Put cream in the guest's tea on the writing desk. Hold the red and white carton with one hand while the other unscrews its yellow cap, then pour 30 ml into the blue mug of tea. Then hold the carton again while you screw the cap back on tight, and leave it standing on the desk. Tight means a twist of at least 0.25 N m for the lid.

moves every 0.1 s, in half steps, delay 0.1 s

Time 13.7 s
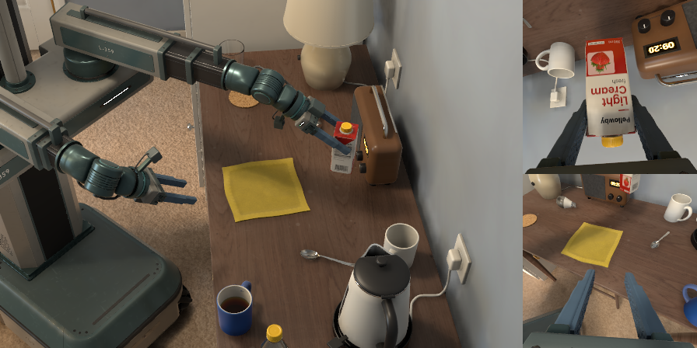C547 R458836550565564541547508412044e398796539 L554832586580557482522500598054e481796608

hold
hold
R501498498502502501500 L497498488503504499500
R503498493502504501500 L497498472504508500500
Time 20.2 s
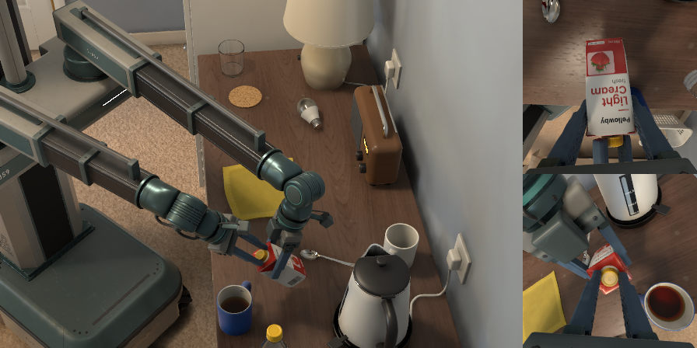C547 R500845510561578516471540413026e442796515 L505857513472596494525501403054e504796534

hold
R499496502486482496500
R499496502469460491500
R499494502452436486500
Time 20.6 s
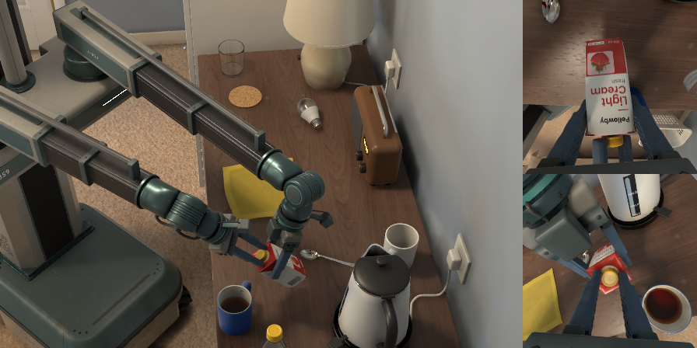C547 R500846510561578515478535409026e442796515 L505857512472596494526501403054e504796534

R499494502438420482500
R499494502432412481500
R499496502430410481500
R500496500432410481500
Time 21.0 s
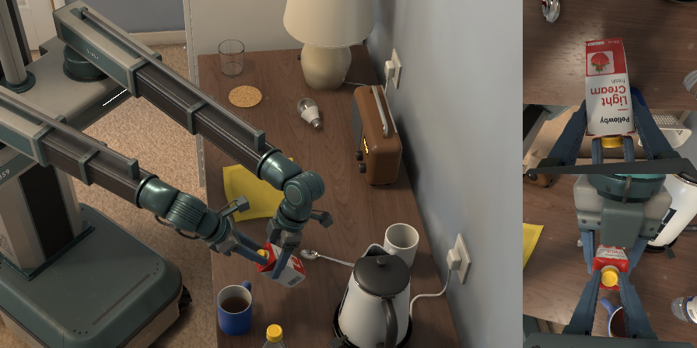C547 R500845510561578515535491407026e441796515 L504857513472596494526501403054e504796534

R500496500432410481500
R500496500430412481500
R499496502430410481500
R499496502430412481500
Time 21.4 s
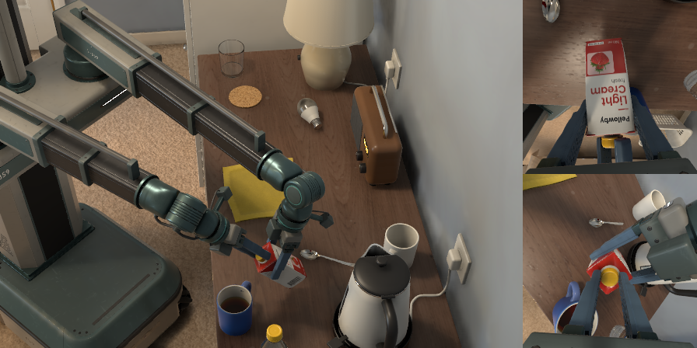C547 R500845510561578516576448460026e441796515 L504857512472596494526502403054e504796534

R500496500430412481500 L499496502
R500496500430412481500 L499496502501500498500
R500496500430412481500
R498496499430412481500
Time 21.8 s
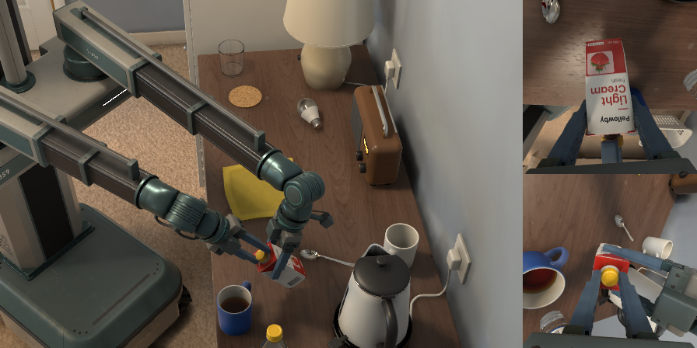C547 R500845510561578516568438540026e441796514 L505857512472596494526501403054e504796534

R497496501430412481500
R499496502430412481500
R499494502428412480500
R500494500428412480500
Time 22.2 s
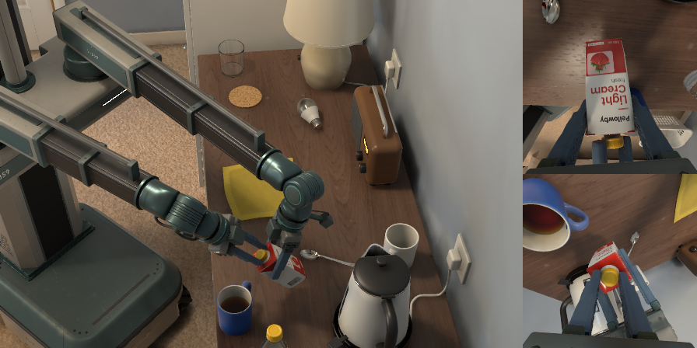C547 R500845510561578517508473596026e441796514 L505857513473596494525501403054e504796534

R500494500428412480500
R500494500428412480500
R499494502429412478500
R499494502429414478500
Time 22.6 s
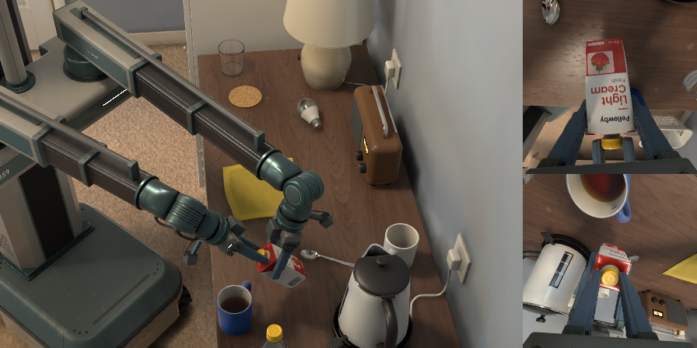C547 R500845510561578517453518586026e441796514 L505857513473596494525501403054e504796534

R499494502429414478500
R499494502429412478500
R500494500429412478500
R499494502428412480500
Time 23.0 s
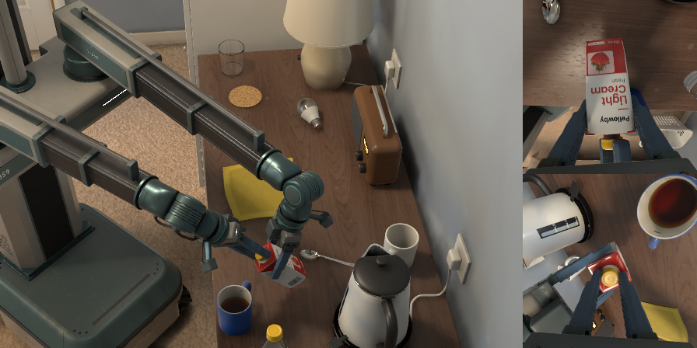C547 R500845510561577516421557524026e441796514 L505857513473596494525501403054e504796534

R497496501434418482500 L499496502501500498500
R497494501459448489500
R497494501485480494500
R497494501
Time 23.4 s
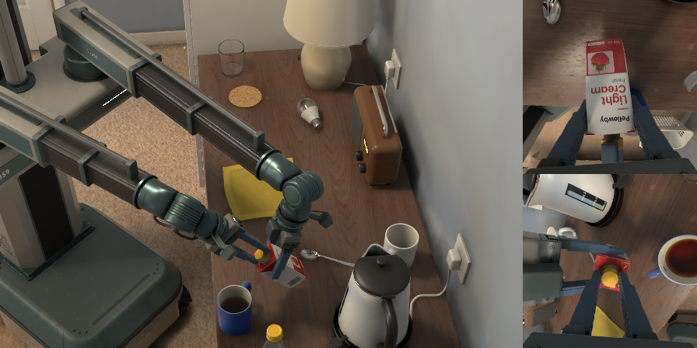C547 R500845510562577516431563464026e440796514 L505857513473596495525502403054e504796534

hold
hold
hold
hold
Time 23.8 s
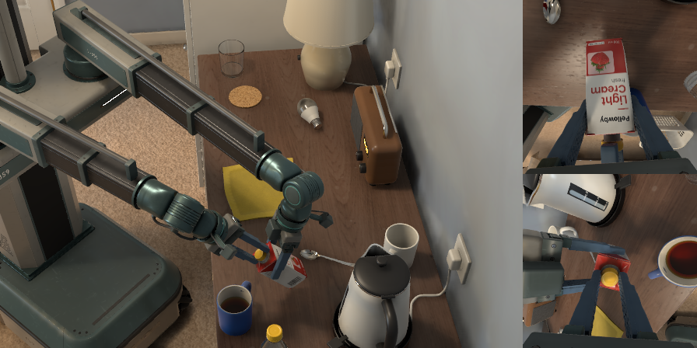C547 R499845510562577516431563464026e440796514 L505857513473596495526502403054e504796534

hold
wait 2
R494494499501502498500 L502498501501500494500
R486492498503502497500 L504500502502500490500
R474494495 L500498500502500490500
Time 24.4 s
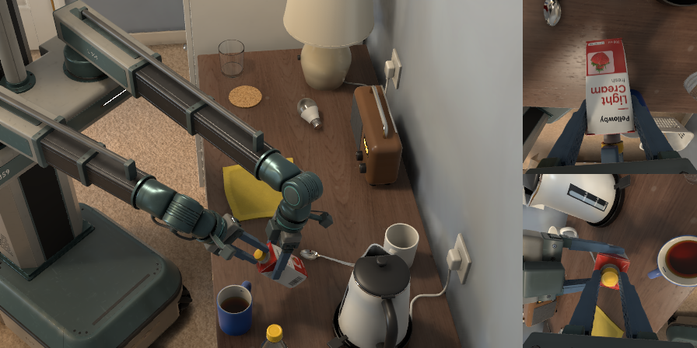C547 R499844510563576516431564465026e440796514 L505857513476597495526501403054e503796534

R462496492502500501500 L498498495
R450498489 L494498489502500494500
R444500489501498503500 L492498483503500493500
R440500487501496503500 L490500478502500490500
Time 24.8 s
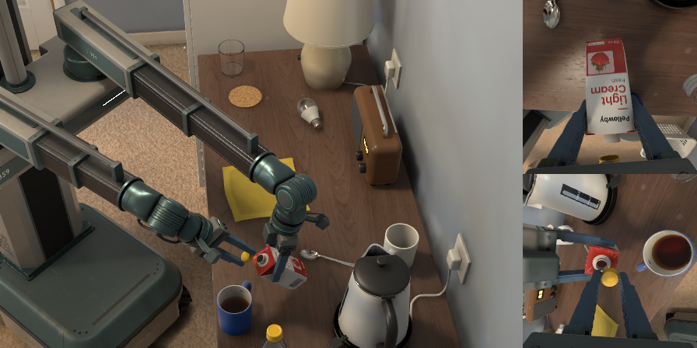C547 R490844508562576517431564466026e433796513 L505858511480598497526502403054e500796532

R440500487503496503500 L490500474502500490500
R438500486 L489500469503500488500
R440500487502498501500 L487500468503500488500
R448498489502498501500 L487498470501500487500
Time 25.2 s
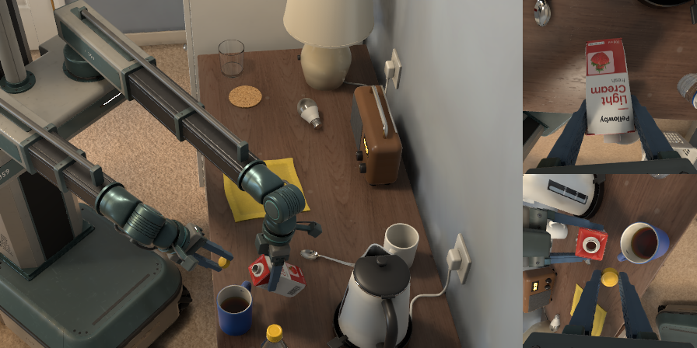C547 R476845504560577520430563466026e420796509 L502859504489599499526502403054e493796524

R460498492 L491498476502500490500
R477498497 L495496487501500494500
R491498501
hold
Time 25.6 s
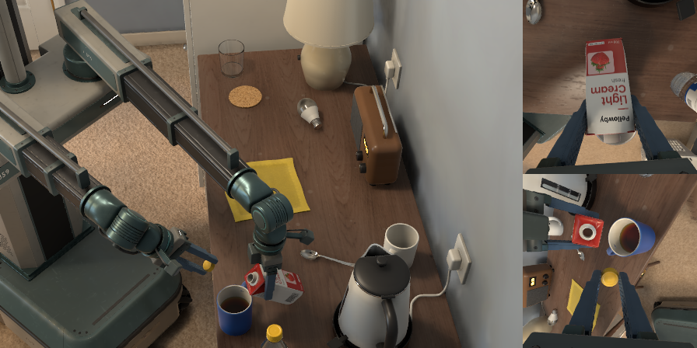C547 R471845503560577521430563466026e416796508 L501859500493600500526501403054e490796520

hold
hold
hold
hold
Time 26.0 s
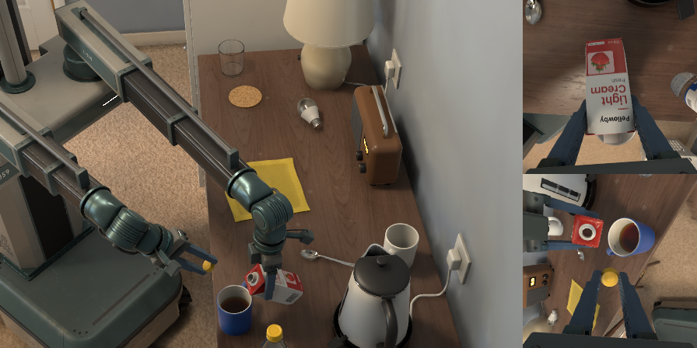C547 R471845503560577521430563466026e416796507 L501859500493600499526501403054e490796520

hold
hold
hold
hold
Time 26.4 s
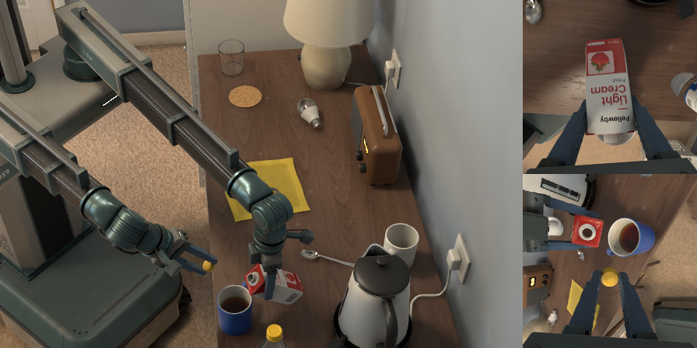C547 R471845503560577521430563466026e416796507 L501859500493600499526501403054e490796520

L502496496502500496500
L503496493503500493500
L497496492505500489500
L487494494504500485500
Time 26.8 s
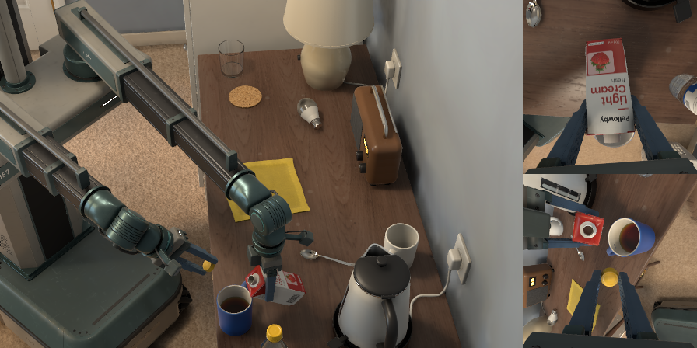C547 R471845503560577521430563466026e416796507 L502859499496600501526502403054e489796519

L480494496503500482500
L479492498504500480500
L483492499504500480500
L487490499503500482500
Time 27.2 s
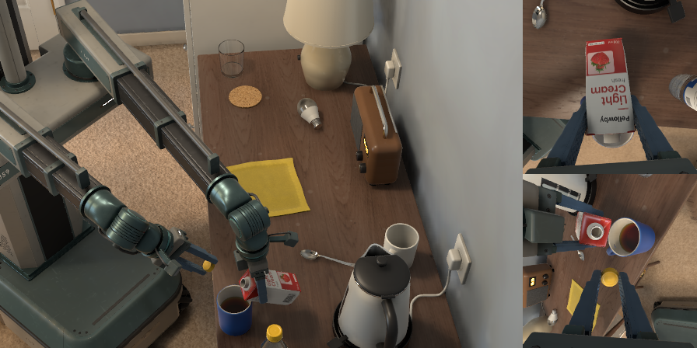C547 R471845503560577521430563466026e416796508 L498859498509599505526502403054e480796516

L494490499503500488500
L497492501501500492500
hold
hold
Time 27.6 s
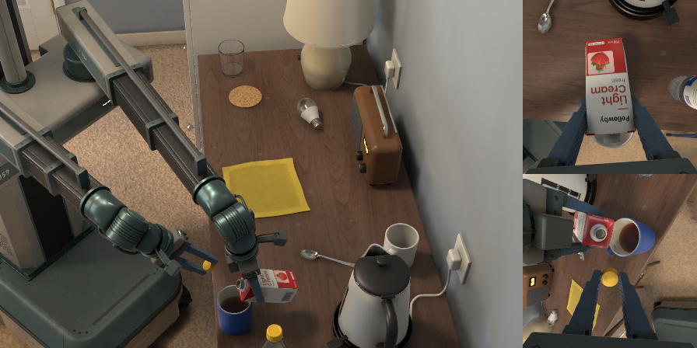C547 R471845503560577521430563466026e416796507 L497858498518598506526501404054e473796515

hold
hold
hold
hold
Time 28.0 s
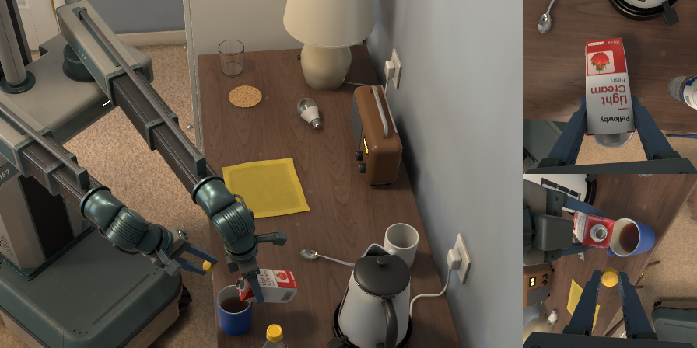C547 R471845503560577521430563466026e416796507 L497858498518598506526501404054e473796515

L499494502502500496500
L499492502502500494500
R494500499499500502500 L499492502501502492500
R489502495497500503500 L501490503502502490500
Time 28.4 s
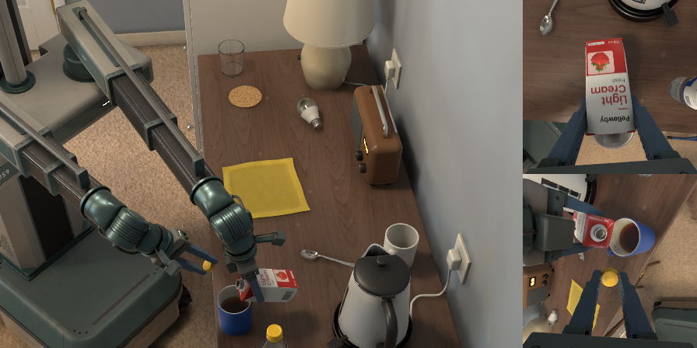C547 R471845503559578521430562466026e416796507 L497858498521598507526502403054e471796515

R489502495497500503500 L501490503501500492500
R491500496 L500492500501500494500
R494500499 L499494502
L499496502501500498500
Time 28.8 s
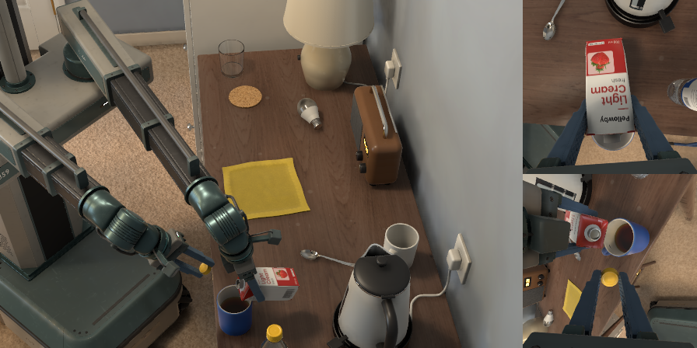C547 R469846501558579519429561465026e415796507 L497857498525597508526501403054e469796515

R499498502498500499500
hold
hold
hold
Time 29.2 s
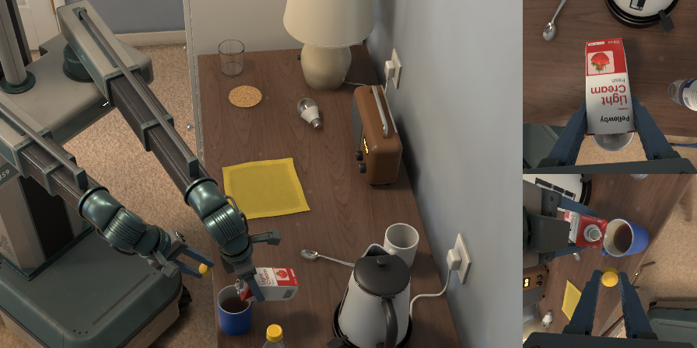C547 R469846501558579519429561464026e415796507 L498857498525596508526502403054e469796514

L499494502
hold
hold
hold
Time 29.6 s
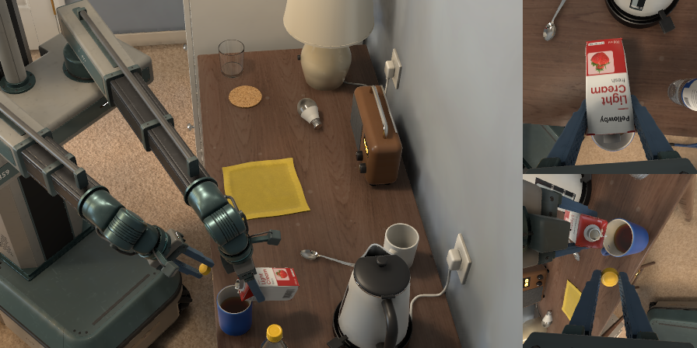C547 R469846501558579519429561464026e415796507 L498857498525596508526502403054e469796514

hold
hold
hold
hold
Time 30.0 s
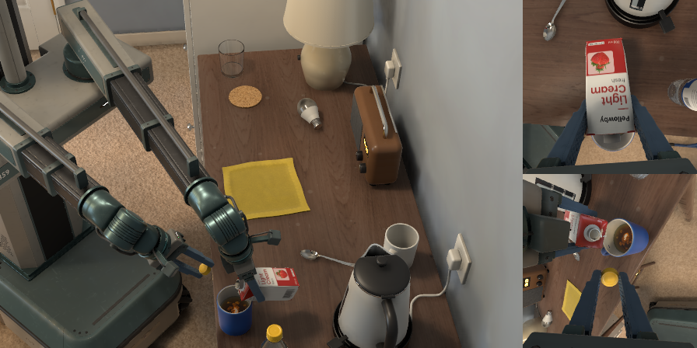C547 R469846501558579519429561464026e415796507 L498857498525596508526502403054e469796514

hold
hold
hold
hold
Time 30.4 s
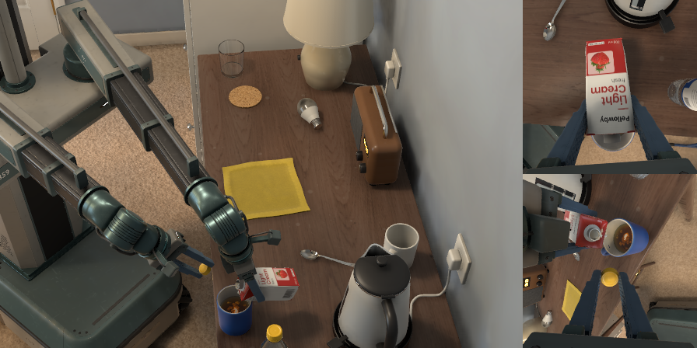C547 R469846501558579519429561464026e415796507 L498857498525596508526502403054e469796514

hold
hold
hold
hold
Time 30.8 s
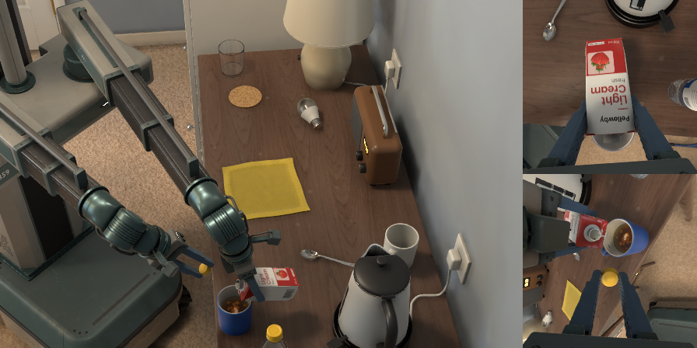C547 R469846501558579519429561464026e415796507 L498857498525596508526502403054e469796514

hold
hold
hold
hold
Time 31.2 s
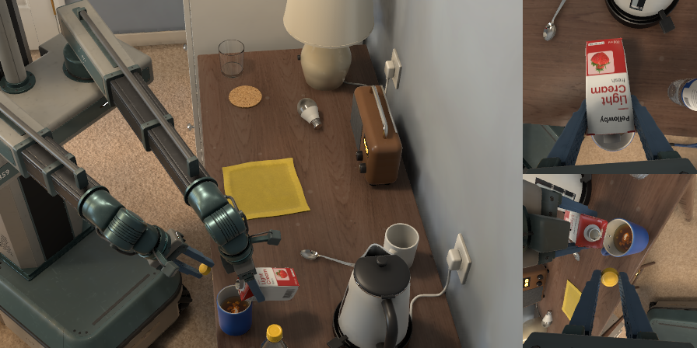C547 R469846501558579519429561464026e415796507 L498857498525596508526502403054e469796514

hold
hold
hold
hold
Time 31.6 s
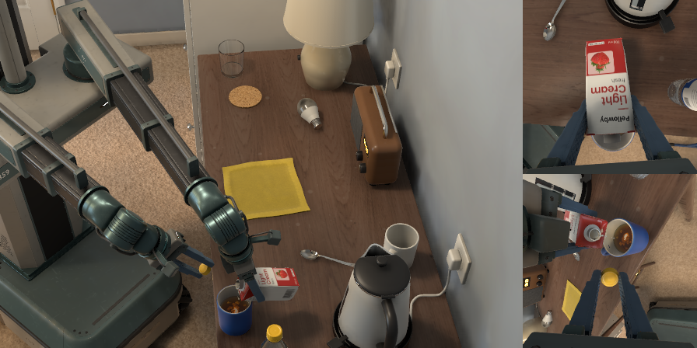C547 R469846501558579519429561464026e415796507 L498857498525596508526502403054e469796514

hold
hold
hold
hold
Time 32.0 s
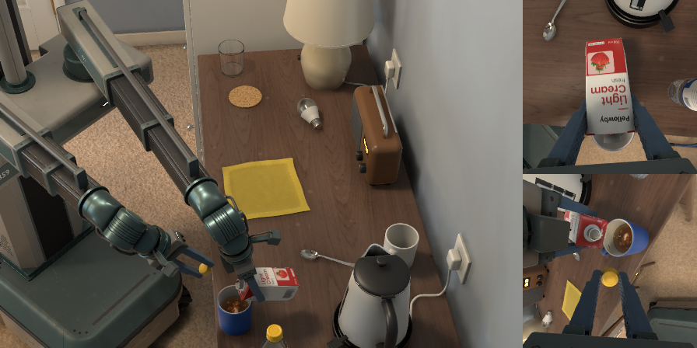C547 R469846501558579519429561464026e415796507 L498857498525596508526502403054e469796514

hold
hold
hold
hold
